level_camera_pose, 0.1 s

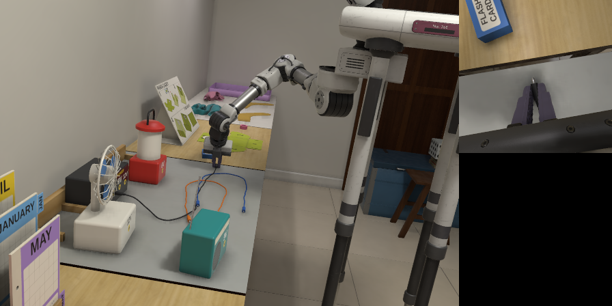R 9 572 1755, 2 90 43, 100 0 -6, 10. Base. Camera 1367, 3 28 96, 99 -11 0
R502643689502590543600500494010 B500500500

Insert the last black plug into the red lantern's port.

R502640689502590543600500495000
